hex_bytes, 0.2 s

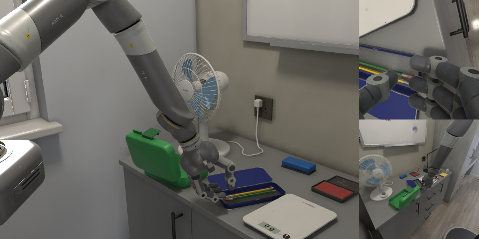R 89 578 1068, 41 91 12, -87 42 -26, 16, tips 0 -43 176, 30 -4 167, 0 -4 167, -30 -4 167. Camera 634, -1 31 95, 100 4 0

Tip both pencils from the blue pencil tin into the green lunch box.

7E781A831800800800E56800800800800800800800800800800800800
